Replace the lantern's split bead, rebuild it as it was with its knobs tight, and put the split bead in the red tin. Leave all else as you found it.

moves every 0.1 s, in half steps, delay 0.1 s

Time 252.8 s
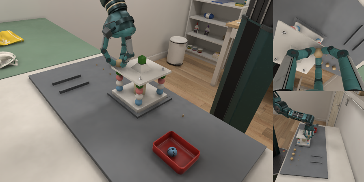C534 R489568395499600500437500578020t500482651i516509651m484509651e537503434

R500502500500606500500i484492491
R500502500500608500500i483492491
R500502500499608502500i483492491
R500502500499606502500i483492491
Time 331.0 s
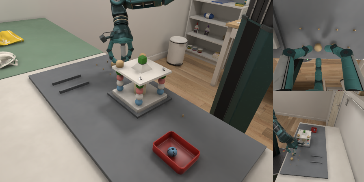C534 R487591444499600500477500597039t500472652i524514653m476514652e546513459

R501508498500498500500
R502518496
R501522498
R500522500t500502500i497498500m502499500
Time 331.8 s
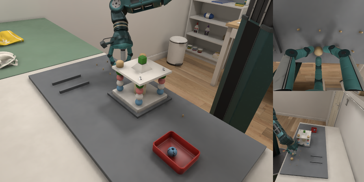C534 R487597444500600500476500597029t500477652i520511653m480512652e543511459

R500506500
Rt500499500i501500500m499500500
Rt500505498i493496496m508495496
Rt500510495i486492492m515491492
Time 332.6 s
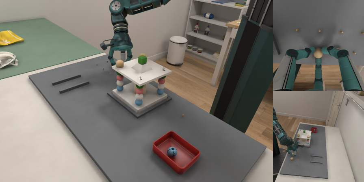C534 R487599444499600500476500597021t500481651i515509651m483510651e541510459

R500486500
R500474500
R503464499500498500500
R503446497500494500500
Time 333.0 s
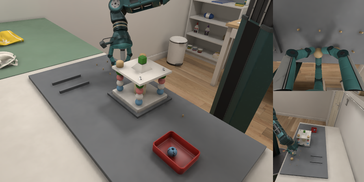C534 R487596444501600500476501597021t500481651i515509651m483510651e542511459

R505430494500490500500
R512414484500486500500t500508497i490494495m511493494
R522408473500486500500t500509496i488493494m513492493
R535412457501488498500t500511495i486492492m515491491
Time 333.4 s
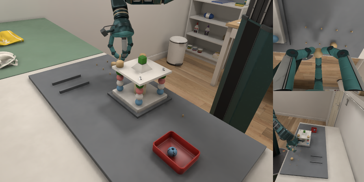C534 R488582442500600500470500595021t500481651i515509651m483510651e548514458

R545422446501492498500i485491492m516491491
R553436434501498498500
R558448428t500511495
R563462421498498499500
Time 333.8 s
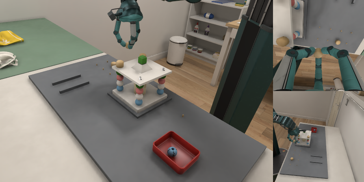C534 R496565432500600500465500594020t500481651i515509651m484509651e555518454

R564470419498494499500
R565478418498488499500
R565482418500482500500t500509496i488493494m513492493
R565488418501476498500t500510496i487492493m515491492
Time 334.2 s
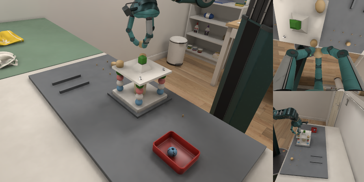C534 R509558415500600500461500592020t500481651i515509651m484509651e563520449

R564492419499472497500t500511495i486492492m516491491
R556500427498470499500
R547508442498472499500
R529514465498478499500t500507497i491495495m510494495
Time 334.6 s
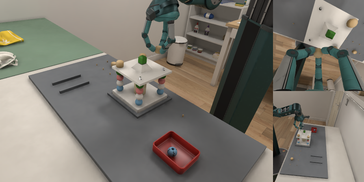C534 R522557398500600501444500583020t500481651i515509651m484509651e566521444

R515516483498484499500
hold
R501504498m510493495
hold
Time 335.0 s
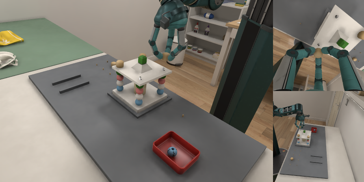C534 R526560393500600500434500576021t500481651i515509651m483510651e567520442

R500500500
R500502500
R496512498
R494524495
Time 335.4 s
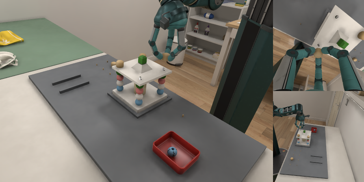C534 R526560393501600500435500576021t500481651i515509651m483510651e567520442

R495530496
R499528497
R500524500
R500516500
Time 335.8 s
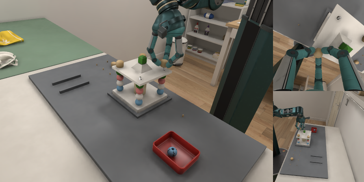C534 R525566392501600500435500576021t500481651i515509651m483510651e567521442

R500512500
R500510500
hold
hold
